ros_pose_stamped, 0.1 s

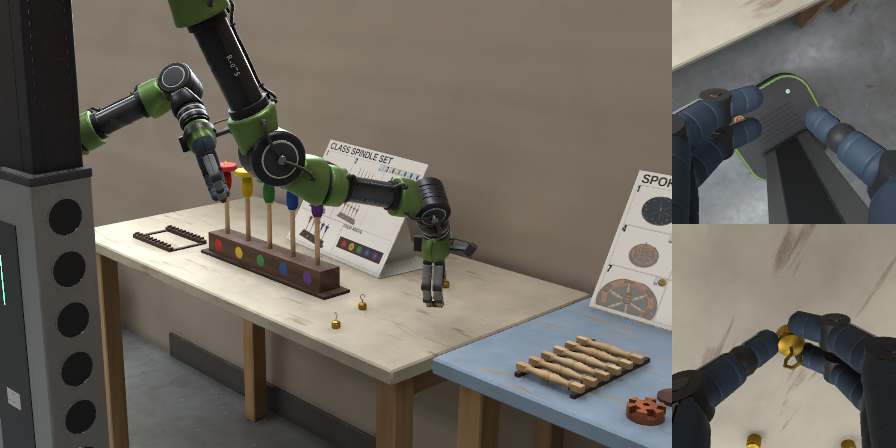R 573 -388 63, 1 -2 -100, -90 -44 0, 7, tips 0 -11 144, 12 11 146, -12 14 146. L 266 -71 292, 19 -24 -95, -57 -81 9, 28, tips 0 23 146, 12 -22 146, -12 -22 146. Base. Camera -946 -1530 740, 70 66 -26, 68 -73 0
right_pose: {position: {x: 0.5733, y: -0.3878, z: 0.0633}, orientation: {x: 0.847, y: -0.531, z: 0.009, w: 0.004}}
right_gripper: {position: 0.0070}
right_thumb: {thumb_x: 0.0000, thumb_y: -0.0113, thumb_z: 0.1445}
right_index: {index_x: 0.0115, index_y: 0.0115, index_z: 0.1457}
right_middle: {middle_x: -0.0115, middle_y: 0.0141, middle_z: 0.1457}
left_pose: {position: {x: 0.2663, y: -0.0710, z: 0.2917}, orientation: {x: 0.944, y: -0.292, z: 0.128, w: 0.088}}
left_gripper: {position: 0.0275}
left_thumb: {thumb_x: 0.0000, thumb_y: 0.0228, thumb_z: 0.1456}
left_index: {index_x: 0.0115, index_y: -0.0219, index_z: 0.1464}
left_middle: {middle_x: -0.0115, middle_y: -0.0218, middle_z: 0.1465}
base: {forward: 0.0000, left: 0.0000, turn_left: 0.000}

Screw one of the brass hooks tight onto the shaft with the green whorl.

right_pose: {position: {x: 0.5703, y: -0.3542, z: 0.0910}, orientation: {x: 0.886, y: -0.464, z: 0.010, w: 0.004}}
right_gripper: {position: 0.0000}
right_thumb: {thumb_x: 0.0000, thumb_y: -0.0040, thumb_z: 0.1415}
right_index: {index_x: 0.0115, index_y: 0.0035, index_z: 0.1427}
right_middle: {middle_x: -0.0115, middle_y: 0.0062, middle_z: 0.1428}
left_pose: {position: {x: 0.3008, y: -0.0462, z: 0.2728}, orientation: {x: 0.937, y: -0.270, z: 0.205, w: 0.077}}
left_gripper: {position: 0.0278}
left_thumb: {thumb_x: 0.0000, thumb_y: 0.0236, thumb_z: 0.1455}
left_index: {index_x: 0.0115, index_y: -0.0219, index_z: 0.1471}
left_middle: {middle_x: -0.0115, middle_y: -0.0215, middle_z: 0.1469}
